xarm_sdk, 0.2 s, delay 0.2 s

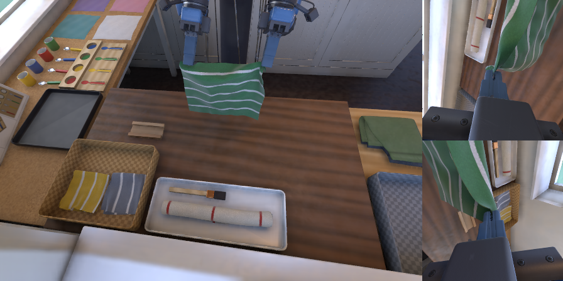R 512 -108 1139, 64 -14 -76, 77 6 64, 2. L 509 112 1137, 64 -14 -76, -77 -5 -64, 2. Base. Camera 987 36 1540, -48 -11 -87, -11 99 -6
right.set_servo_cartesian([511.5, -108.1, 1138.5, 140.1, 8.1, 87.4])
right.set_gripper_position(17)
left.set_servo_cartesian([509.1, 111.8, 1137.1, -140.0, -8.2, -92.8])
left.set_gripper_position(18)
base.move(0.0, 0.0, 0.0)

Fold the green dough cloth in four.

right.set_servo_cartesian([499.4, -111.9, 1131.7, 139.0, 3.9, 88.7])
right.set_gripper_position(1)
left.set_servo_cartesian([497.9, 116.1, 1130.2, -139.0, -4.0, -91.1])
left.set_gripper_position(0)
